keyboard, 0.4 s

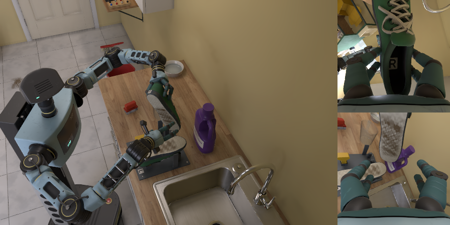R -15 1068 851, 42 45 79, 80 -59 -9, 96, tips 19 -56 131, 19 56 131, -19 56 131, -19 -56 131. L -31 1013 998, 8 23 -97, 88 -48 -5, 49, tips 19 35 130, 19 -31 131, -19 -39 131, -19 32 130. Base. Camera 2325, 1 74 67, 100 -1 0

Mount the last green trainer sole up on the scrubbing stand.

L> d21 f42 s15 k13 q1 l1 x15
